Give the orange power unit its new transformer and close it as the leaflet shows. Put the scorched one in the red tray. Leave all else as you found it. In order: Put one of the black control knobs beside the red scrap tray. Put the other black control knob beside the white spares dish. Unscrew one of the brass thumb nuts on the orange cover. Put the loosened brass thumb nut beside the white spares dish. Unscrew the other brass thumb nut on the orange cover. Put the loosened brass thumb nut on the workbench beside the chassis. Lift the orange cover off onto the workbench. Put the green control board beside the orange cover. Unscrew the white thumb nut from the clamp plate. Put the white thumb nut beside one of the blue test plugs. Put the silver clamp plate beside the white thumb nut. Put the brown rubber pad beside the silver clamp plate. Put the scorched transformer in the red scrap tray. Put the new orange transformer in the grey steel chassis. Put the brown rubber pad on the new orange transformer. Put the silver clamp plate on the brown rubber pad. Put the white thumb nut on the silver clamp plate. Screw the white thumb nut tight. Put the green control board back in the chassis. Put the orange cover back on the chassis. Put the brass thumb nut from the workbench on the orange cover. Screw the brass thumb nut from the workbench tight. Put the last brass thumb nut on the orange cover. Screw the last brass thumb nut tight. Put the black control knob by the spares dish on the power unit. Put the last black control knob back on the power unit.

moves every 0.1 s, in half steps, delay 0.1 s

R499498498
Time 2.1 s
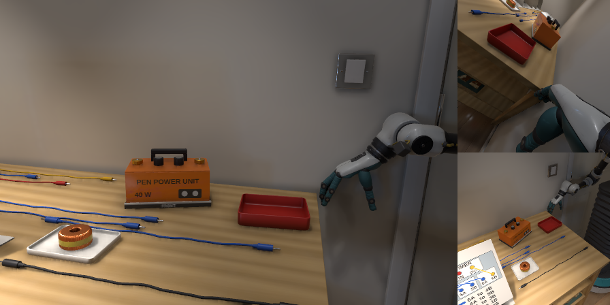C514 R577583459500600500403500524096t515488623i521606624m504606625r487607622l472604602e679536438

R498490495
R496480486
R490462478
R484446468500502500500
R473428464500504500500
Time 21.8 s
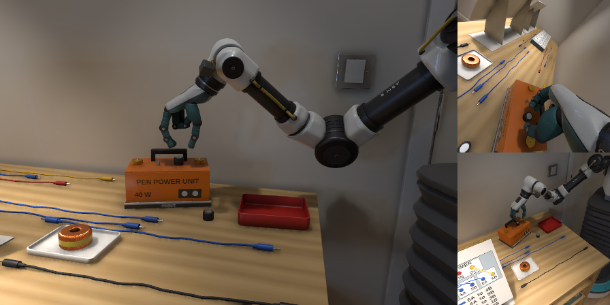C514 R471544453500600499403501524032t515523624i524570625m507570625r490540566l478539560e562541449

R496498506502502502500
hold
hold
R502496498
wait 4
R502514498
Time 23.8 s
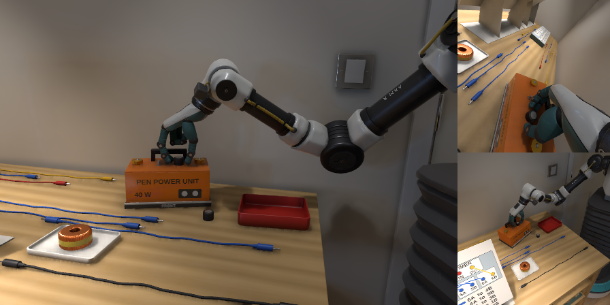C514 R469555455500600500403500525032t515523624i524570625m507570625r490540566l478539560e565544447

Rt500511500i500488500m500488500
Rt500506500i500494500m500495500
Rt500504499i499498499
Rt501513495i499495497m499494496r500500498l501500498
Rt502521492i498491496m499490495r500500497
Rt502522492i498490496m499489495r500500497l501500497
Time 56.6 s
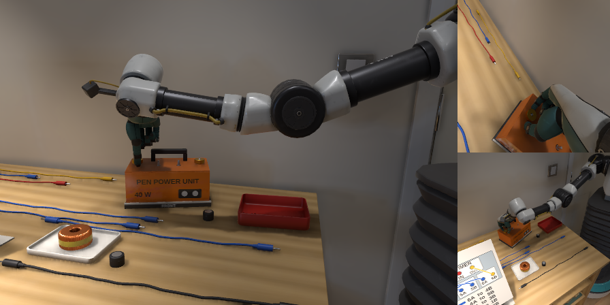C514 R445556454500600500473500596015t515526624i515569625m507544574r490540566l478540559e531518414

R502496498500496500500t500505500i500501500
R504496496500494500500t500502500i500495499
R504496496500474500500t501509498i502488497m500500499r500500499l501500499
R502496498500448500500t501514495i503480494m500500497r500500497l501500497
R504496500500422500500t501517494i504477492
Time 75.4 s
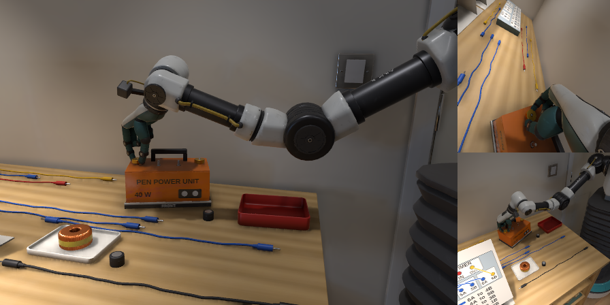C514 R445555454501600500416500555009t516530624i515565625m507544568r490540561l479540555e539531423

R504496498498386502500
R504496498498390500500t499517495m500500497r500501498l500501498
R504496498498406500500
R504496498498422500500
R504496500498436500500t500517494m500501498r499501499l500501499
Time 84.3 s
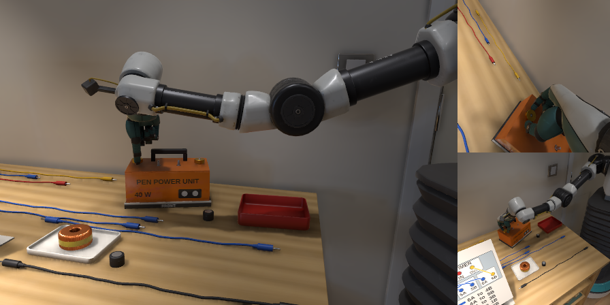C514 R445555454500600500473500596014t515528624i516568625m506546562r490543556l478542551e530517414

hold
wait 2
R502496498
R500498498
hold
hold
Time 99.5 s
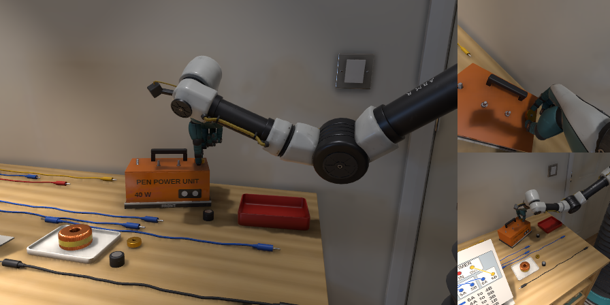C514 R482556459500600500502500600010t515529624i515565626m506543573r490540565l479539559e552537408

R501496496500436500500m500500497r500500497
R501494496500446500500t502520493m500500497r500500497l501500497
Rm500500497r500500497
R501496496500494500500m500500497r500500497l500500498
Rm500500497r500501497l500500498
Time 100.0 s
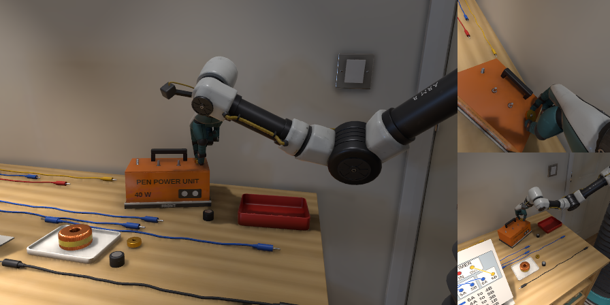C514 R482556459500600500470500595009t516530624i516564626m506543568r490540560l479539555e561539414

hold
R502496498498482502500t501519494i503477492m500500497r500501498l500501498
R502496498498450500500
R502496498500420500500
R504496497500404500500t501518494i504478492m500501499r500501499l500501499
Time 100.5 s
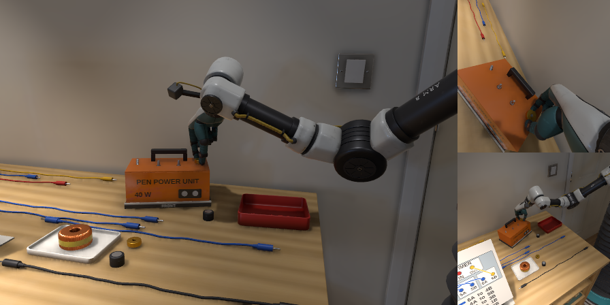C514 R482556459500600500451500587009t515530624i515564626m506543564r490541557l479540552e565539418

R504496497498398500500
R502496498498394500500
R502496498498398500500r499501499l500501500
R502494498498404502500
R502494498498416502500
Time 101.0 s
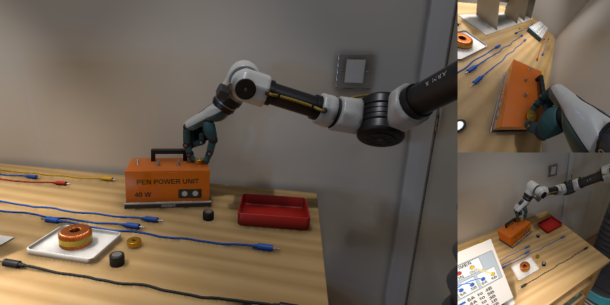C514 R482556459501600501402501521010t515529624i515564626m506544563r490542556l478542551e582526437

R502494498498446502500
hold
hold
hold
R504494497500502500500t501513497i502486496
R504494497500510500500t500504499i500496499
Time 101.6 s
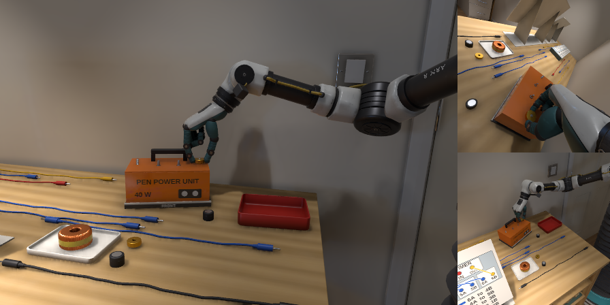C514 R482556459500600500401500490010t515529624i516563626m506544563r490543556l478542551e581521440

R504496497500536500500t500499500i500501500
R506496497500564500500t500497500i500503500
R506496497500588500500t501496500i500504500
R504496497502602500500
R500498498500614500500t500499500
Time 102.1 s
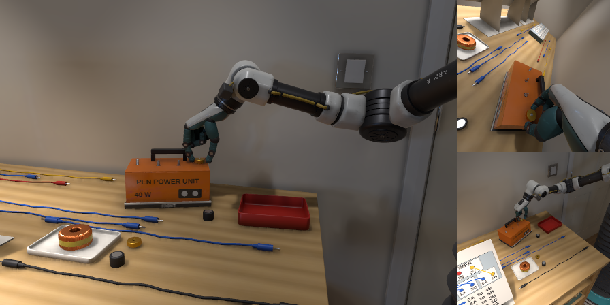C514 R482555459500600499406500534017t515525624i515569626m506544563r490543556l478542551e583524439

R499496496500620500500
R499496496500622500500m500500502r500499502l500499501
R499496494502622498500i500500499m500499506r500499504l501498503
R501498494501622496500m500500506l501498506
R501498494499622496500m500500506r500499506l500500504
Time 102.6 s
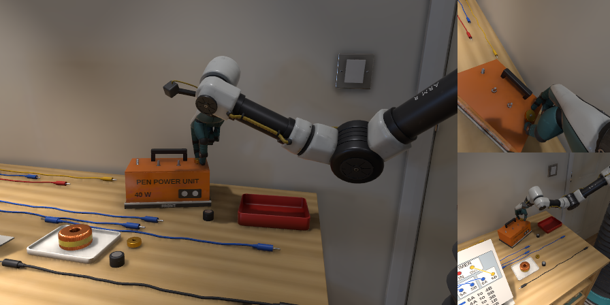C514 R482555460499600499478500598017t515525624i515569626m506544567r490541559l478540553e562539416

R501496496502612498500m500501504l500500502
R501496496502594498500m500500502r500499505l500500502
R501496496502580498500i499499500m500500502r500500502
R502496498500566498500t500501500r500500502
R502494498500542500500i500499500m500500502l501500501
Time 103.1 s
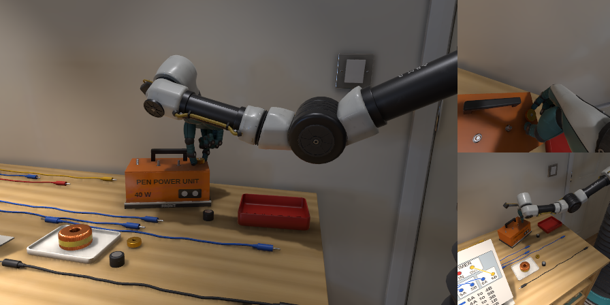C514 R482556459500600500557500582017t515525624i515569625m506544572r490540565l478540558e539526402

hold
hold
Rl500499501
Rt500502500i500498500
R502496498500498500500t500505500i500490500
R502496498500496500500
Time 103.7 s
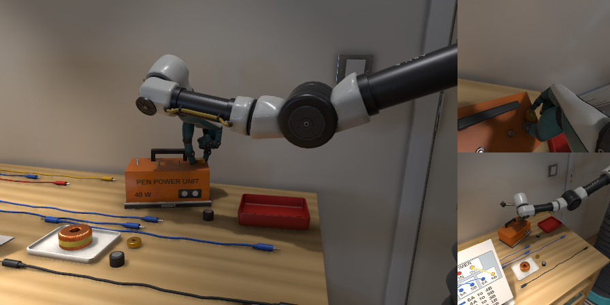C514 R482555459500600500567500574014t515527624i515568625m507544574r490540566l478539559e535519401

R502496498500494500500t500505500i500501500
R501498496500492500500t500504499i501493498
R501498496500474500500t501511497i502486496m500500498r500500498l501501498
R504496497500446500500t502516494i504478493m500500497r500500497
R504496497500422500500t501517494i504477492m500500497l501501497
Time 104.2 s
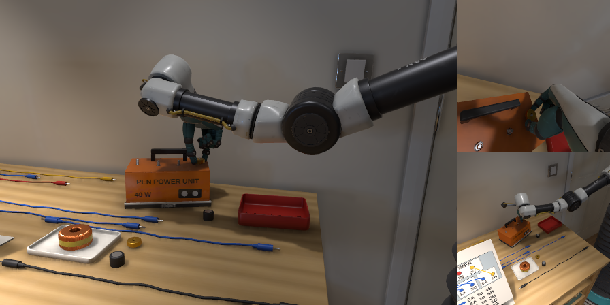C514 R481555459500600500557500582010t515530624i515566626m507544573r490540565l479539558e536522401

R504496497500406500500m500500497r500500497
R502496498500392500500i503479493m500500497r500500497l501500498
R502496498500384502500m500500497r500500497l500500498
R502496498500382502500m500500497r500500497l500500498
R504496497500380500500
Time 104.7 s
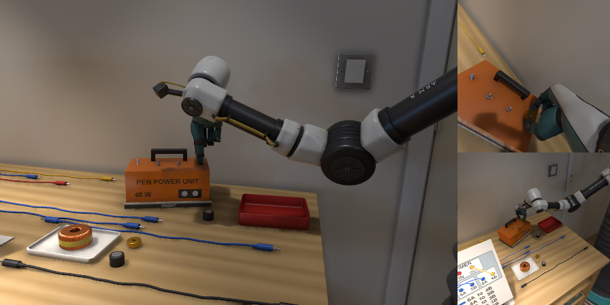C514 R482556460500600500476500597010t515530624i516564626m507544568r490540561l479540555e556538411

R502496498500380500500t502518494m500500497r500501497l500501498
R504496497498380500500
R504496497498382500500m500500497r500501498l500501498
R504496497498392500500
R502496498496404501500
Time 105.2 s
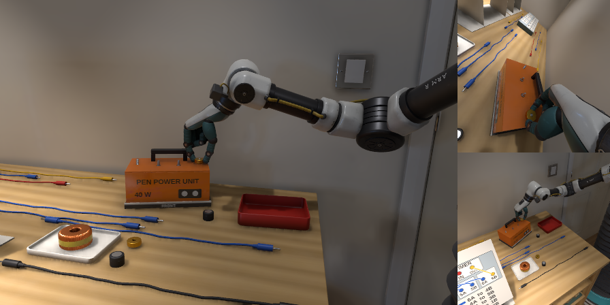C514 R482556459501600501405500532009t515530624i516565626m507544564r490541557l478541552e581528436

R502496498496426503500m500501499r500501499
R502496498498458502500
hold
hold
hold
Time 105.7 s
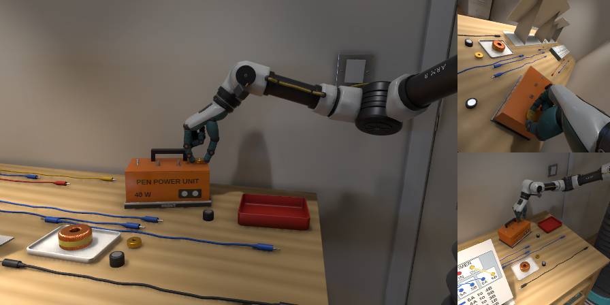C514 R482555459499600501401499490010t514530624i516564626m507545562r490542556l478541551e582520441

R504496499498504498500t502510498i501488497
R504496499498512498500t500501500i500499500
R504496497498540498500t500498500i500502500
R504496497500568500500t500496500i500503500
R504498499500592500500
R502498500500606500500t500499500
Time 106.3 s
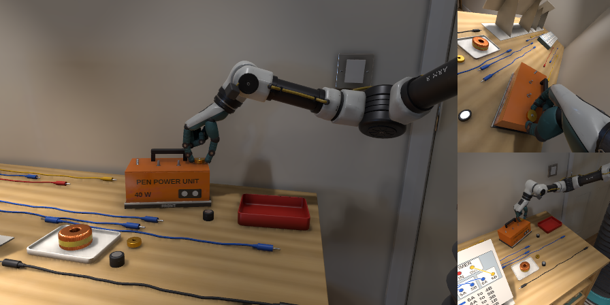C514 R482555459500600500402500519015t514527624i515568626m507545562r490542556l478541551e584522440

R500496500500616500500
R500496498502620500500
R500496498502622498500
R499498496500622498500t501500500i501501499m500499503r500499502l500499501
R499496496500622498500i500500499m500499506l500499504
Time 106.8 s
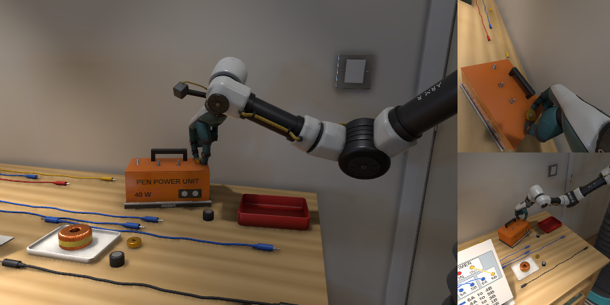C514 R482556460499600499460500592016t514526624i515568626m507545562r490542556l478541551e568539421

R501496496502622498500t501499500r500499506l500499503
R501494496501610496500m499500506r500499504l501499505
R501494496501594496500m500500502l501499504
R502494498502580498500m500500502r500500502l501499504
R502496498500564500500m500500502r500500502l500500502
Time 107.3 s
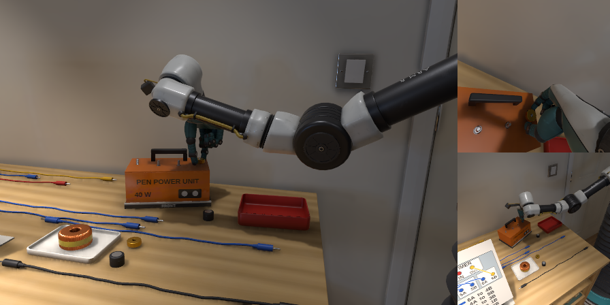C514 R482556459500600500548500588016t515525624i515569625m506544570r490540562l479539558e542529403

R504496497500538500500r500500502
Rm500500502r500500502
Rm500500502r500500502
hold
Rt500502500i500497500m500500502
R502496498500498500500t500505500i500493500
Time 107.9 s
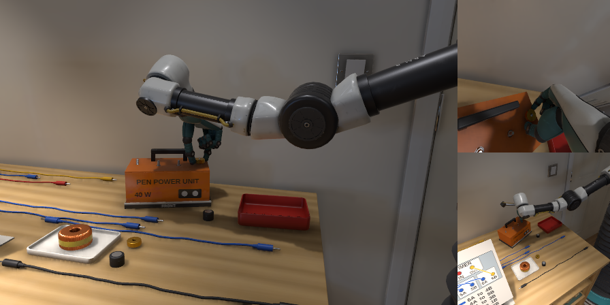C514 R482556459500600500566500575016t515525624i515569625m506544573r490540566l478539559e535520401

R502496498500496500500t501505499i501495499m499500500
R502496498500494500500t501511498i501489497m500500497r500500497l501500498
R504496497500492500500t502516495i503483494
R502494498500472500500i502484495m500500497r500500497l501500497
R502494498500444500500t501516495i502483495m500500497r500500497
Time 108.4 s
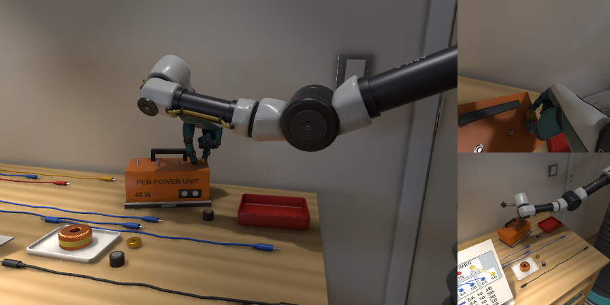C514 R482556459500600500562500578009t516530624i516565625m506544572r490540563l479539557e536521401

R504494497500420502500m500500497l500500498
R504496497500404502500m500500497r500500497l500500498
R504496497500392500500m500500497r500500497l500500498
R502494498500384500500
R502494500500382500500m500500497r499501498l500501498
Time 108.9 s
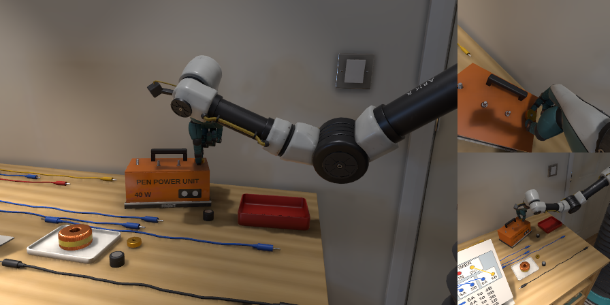C514 R482556459500600500493500600009t516530624i515565625m507544567r491540559l479540554e552537408

R502494500500380502500
R502494498500382502500
R504496497498382500500m500501498r500501499l500501499
R504496497498384500500
R504494497498394502500
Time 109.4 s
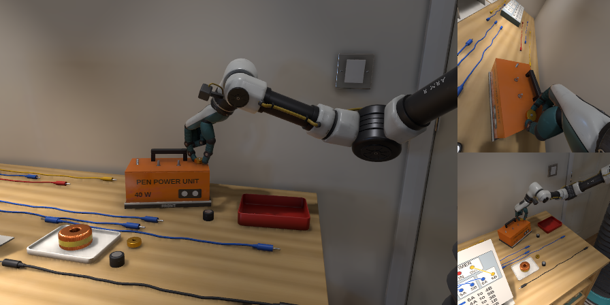C514 R482556459501600501412501548010t516530624i515565625m507545563r490541557l478541552e578533431

R502494500498406502500r500501499l500501499
R502494500496430503500
R502494498496462503500
R502494498
R502494498500498500500
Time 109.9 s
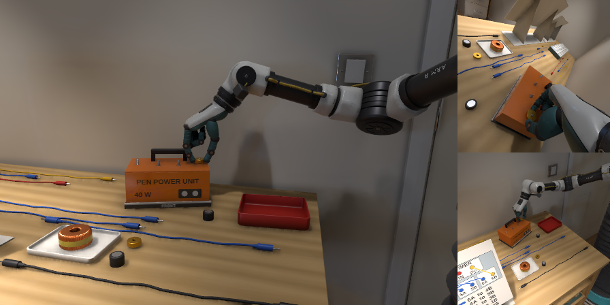C514 R482555459500600500400500491010t515530624i515565625m507545563r490542556l478542551e582520441

hold
hold
R502494498500502500500t500512497i502487496r500501500
R502494498500510500500t500504499i501495499
R504496497500538500500t500499500i500501500r500499500
R504496497500566500500t500498500i500503500r500499500
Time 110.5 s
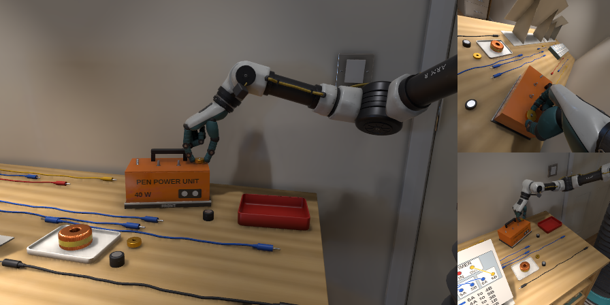C514 R482555459500600500400500493011t515529624i515565625m507545563r490543556l478542551e582520441

R504496497500592500500
R502496498500608500500
R499498496500618500500
R499498496502620500500
R499498496502620498500t500499500m500499503r500499502l500499501
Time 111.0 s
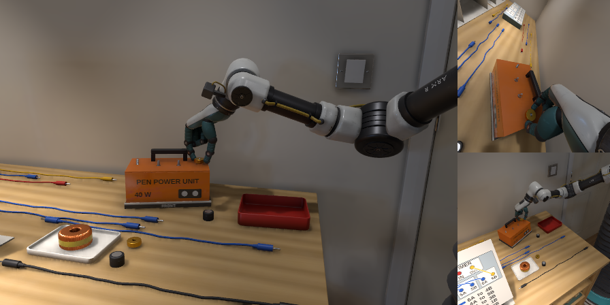C514 R482555460499600499423500563014t515528624i515569625m507545563r490542556l478542551e577533431

R501496496500620498500m500499505r500499504l500500503
R501496496500620498500
R501496496502620498500l500500501
R501496496501608496500m500500501r500500502l500499501
R501496496501594496500t500499500m500500502
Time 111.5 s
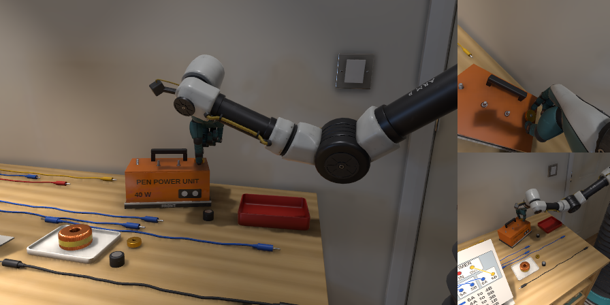C514 R482555460498600499511501599014t515527624i515569625m507544567r490541560l478542554e550536408

R502496498500580498500r500500502l501498503
R502496498500560500500m500500502r500500502l501498503
R504496497500532500500m500500502r500500503l501500502
Rm500500502l500500502
Rm500500502r500500502l500500502
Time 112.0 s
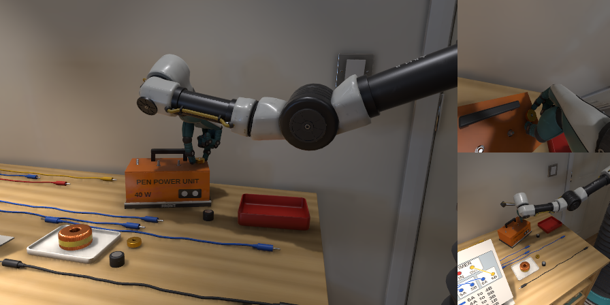C514 R481555459500600500566500576015t515526624i515569625m507543570r490540563l478540557e535520401

Rm500500502r500500502
Rt500505500i500495500m499500503l501499502
R502496498500498500500t500501500i500498500
R502496498500496500500t501507499i501492498m500501500r500500499l500500499
R504496497500494500500t501512497i502486496m500500497r500500497l500500497
R504496497500490500500t502516495i503482494l501500497
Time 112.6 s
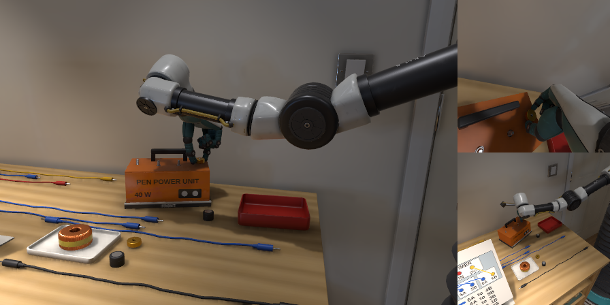C514 R481555459500600500565500576011t515529624i515567625m506543573r490540566l479539559e535520401

R503494495500466500500m500500497r500500497l501501497
R502494498500440500500t501516495m500500497r500500497
R504494497500416502500i502483495m500500497l500500498
R504494497500400502500m500500497r500500497l500500498
R504496497500386500500m500500497l500500498
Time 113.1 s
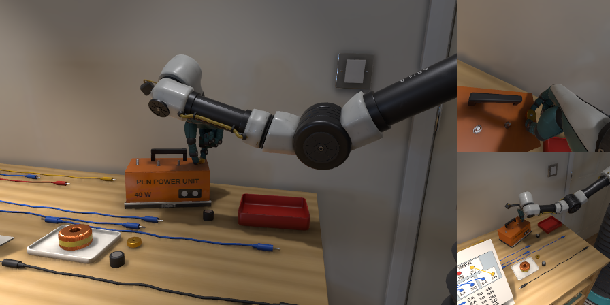C514 R482555459500600500534500594009t515530624i515565625m506543568r491540561l479540555e544531404

R502494498500382500500m500500497r499500497l500501498
R502494498500380500500
R502494498500380502500m500501498r500501498l500501498
R504496497500380502500
R504496497498382500500
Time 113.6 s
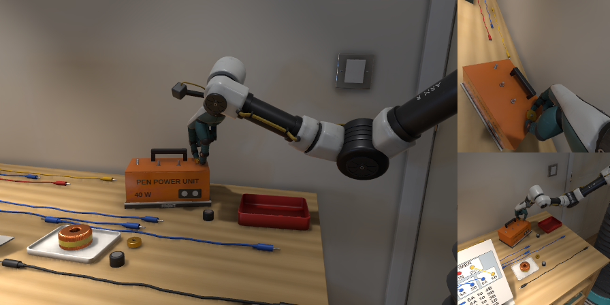C514 R482555459501600501441500581009t515530624i515565625m506544564r490541557l478541552e569538423

R504494497498388500500m500501499r499501499l500501499
R502494500496400501500
R502494500496412503500
R502494498498440502500
R502494498498470502500
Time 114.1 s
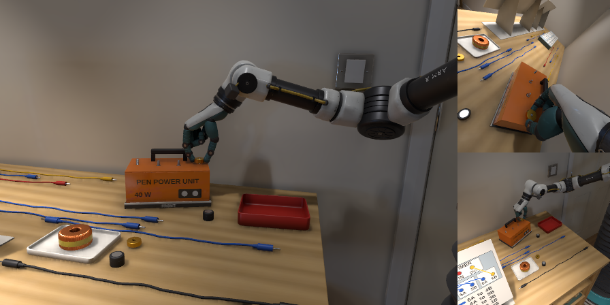C514 R482555459501600501400501505010t515530623i515565625m506545563r490542556l478542551e583522440

hold
hold
hold
R502494498500502500500t501509498i502489497r500501500
R502494498500510500500t500502500i500498500r500501500
R504496497500536500500t500498500i500502500r500499500
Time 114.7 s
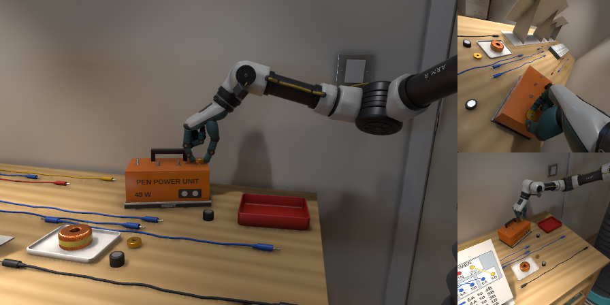C514 R482555459500600500400500492010t515530624i515565625m506545563r490542556l478542551e582520441

R504496497500566500500i500502500r500499500
R504496497500592500500
R502498498500608500500
R502498498502616500500
R499498496502622500500
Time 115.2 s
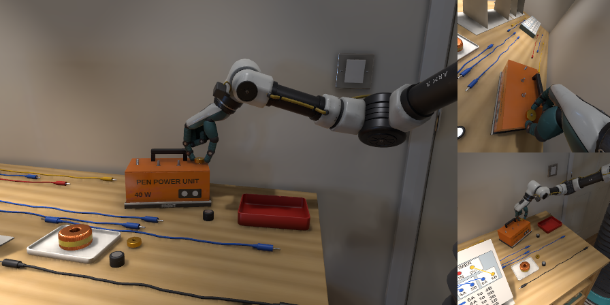C514 R482555459500600499411500546014t515528624i515568625m506545563r490541556l478542551e581528436

R499496496502622498500
R499496494500620498500
R501496494500620498500
R501498496502620498500
R501496496501608496500
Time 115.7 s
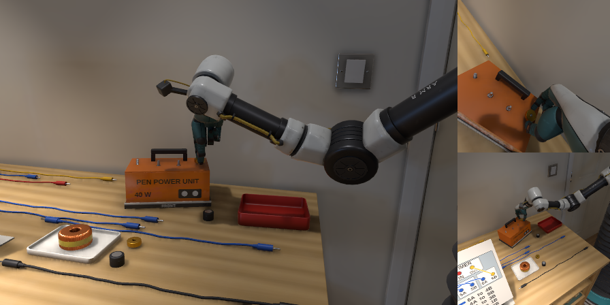C514 R482555459498600499491501600014t515528624i515568625m506545563r490541556l478542551e556538411

R501496496501592496500
R502496498500580498500
R504496497500560500500
R504494497500532500500
hold
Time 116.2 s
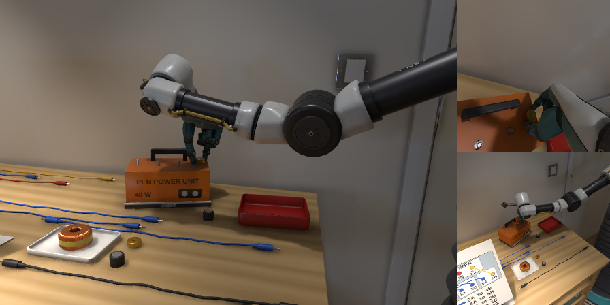C514 R481555459499600500562500578014t515528624i515568625m506545563r490541556l478542551e536522401

hold
hold
R502496498500498500500t500503501i500495500m500498512r500499510l501497509
R502496498500496500500
R502496498500494500500t500504501i500499500
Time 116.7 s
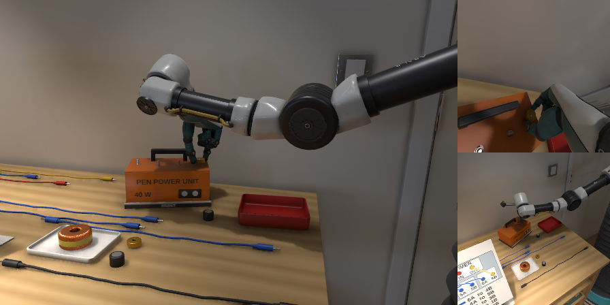C514 R482555459500600500565500576011t515529624i515567626m507543569r490540562l479539555e535520401

R504496497500488500500t501504499i501494499m500501502
R504496497500466500500t501511496i502487496m500500498r500500498l500501498
R504496497500440500500t501517494i503480494m500500497r500500497l501500497
R504496497500416500500t501517494i503480493m500500497r500500497l501500497
R504496497500398502500t501518494m500500497r500500497l501501498
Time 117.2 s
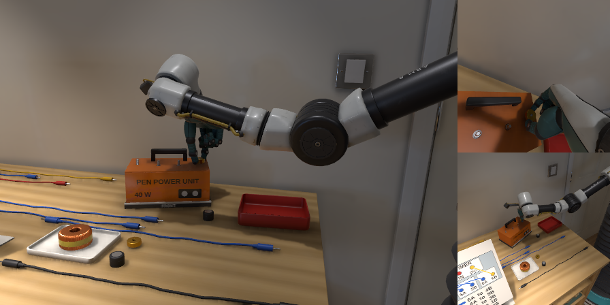C514 R482555459500600500541500591009t515530624i515566625m507543572r490540563l479539557e540527403

R502496498500388502500m500500497r500500497l501500498
R502494498500384500500i503481494m500500497l500500498
R502494498500382500500m500500497r500500497l500500498
R502496500500380500500
R504496497500382502500m500500497r500501497l500501498
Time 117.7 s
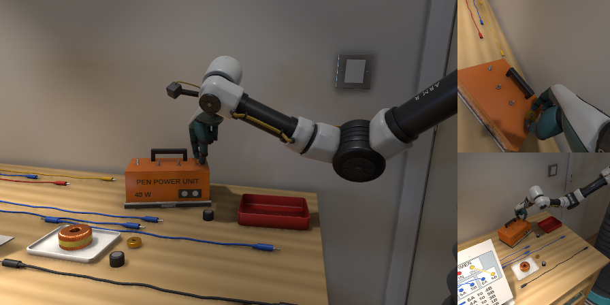C514 R482555459501600500450500586009t515530624i515565625m507544567r490540559l479540554e564539418

R504496497498382502500
R504494497498390500500m500500497r500501498l500501498
R502494500498400500500
R502494500496412503500
R502494498496440503500m500502499r500501499l500501500
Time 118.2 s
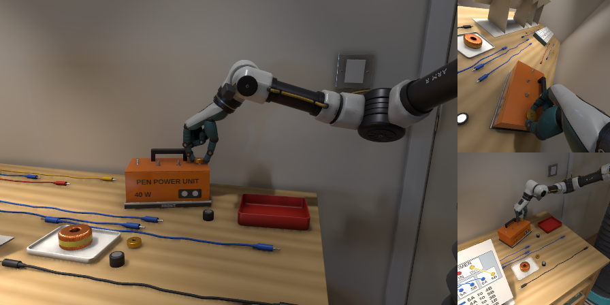C514 R482555459501600501401501512009t515531624i515565625m507544563r490541557l478541551e583524439

R502494498498472502500
hold
hold
Rt502515496i503483495r500501500
R502496498500510500500t501506498i501493498
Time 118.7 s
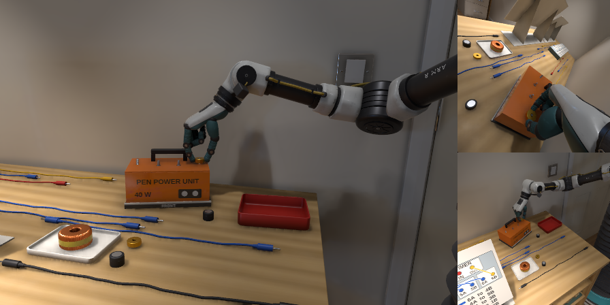C514 R482555459500600500400500492010t514530624i515565625m507545562r490542556l478542551e582520441

R504496497500538500500t500499500i500501500r500499500
R504496497500568498500t500498500i500503500r500499500
R504496497500592500500t501498500i500503500
R502496498500608500500
R500496498500616500500
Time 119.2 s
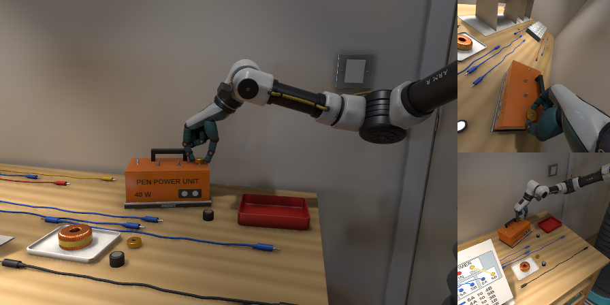C514 R482555459500600500407500538015t514528624i515569626m507546563r490542556l478542551e583525438

R498496498500620500500t500499500
R500496498502620498500t500499500i500499500m500499502r500500501l500499501
R501496496502620498500t500498500m500498506r500498503l500500503
R501496494502620498500m500498507r500499506l501498505
R501496496502620498500m499499507l500499503
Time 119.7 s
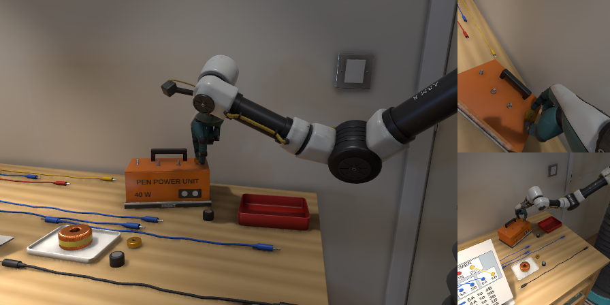C514 R482555459499600499481501598015t514526624i515569626m507544567r490541558l478541553e561539415

R501496496502608498500m499500502r500500503l501498503
R502496498502594498500m500500502r500500502l501499503
R502496498500580498500m500500502r500500502
R502494498500560498500r500500502l500500502
Rm500500502r500500502
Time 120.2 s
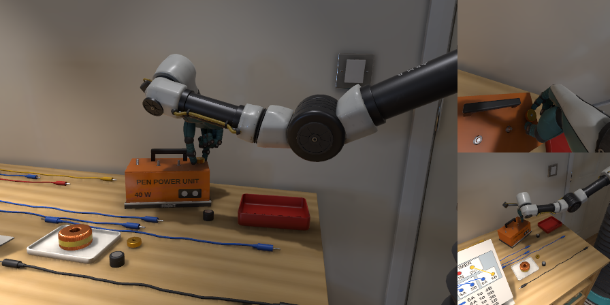C514 R481555459499600500559501581015t514525624i515569626m506543572r490540564l479539558e539525402

Rm500501502l500500501
hold
R504496497500500500500
Rt500506501i500494500
R502496498500498500500t500510501
R502494498500496500500t500505500i500496500
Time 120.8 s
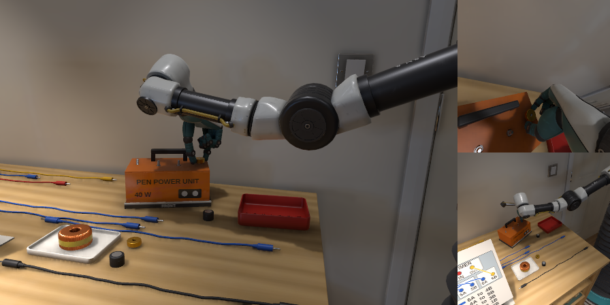C514 R482555459500600500565500576012t514528625i515567626m506544574r490540566l479539559e535520401

R502496498500494500500t501503498i501494498
R504496497500488500500t501510496i502486496m500500498r500500498l500500498
R504496499500462502500t502517495i503480494m500500497r500500497
R504494497500434502500t502519494i504479493m500500497l501500497
R504496497500410502500m500500497r500500497
